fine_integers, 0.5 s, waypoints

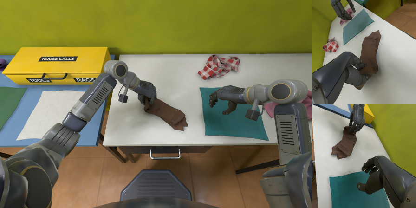R 402 -265 888, 0 0 -100, 70 71 0, 40, tips 15 19 125, 21 75 125, 4 74 125, -13 75 122, -28 77 109. L 470 41 822, 1 5 -100, -4 100 5, 6, tips 15 -33 125, 21 -55 126, 3 -54 126, -13 -49 122, -27 -49 109. Base. Head 0 58. Camera 102 -1 1404, 53 0 -85, 0 -100 0
40212,-26519,88793,-11949,-29011,33,4016,1484,1918,12466,2143,7452,12536,424,7416,12538,-1293,7518,12182,-2778,7691,10906,46974,4076,82228,-664,31287,839,630,1522,-3316,12451,2125,-5467,12605,334,-5425,12574,-1291,-4915,12187,-2721,-4935,10927,0,0,0,-10,10123

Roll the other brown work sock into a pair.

40202,-29287,88793,-11950,-29021,51,4017,1495,1927,12468,2139,7458,12533,430,7489,12541,-1299,7536,12186,-2772,7709,10905,46854,2499,83018,650,30749,5630,0,1718,-5686,11565,1969,-4214,12056,417,-4652,12214,-1209,-4753,12131,-2707,-4961,10926,-6,-9,0,5,10117
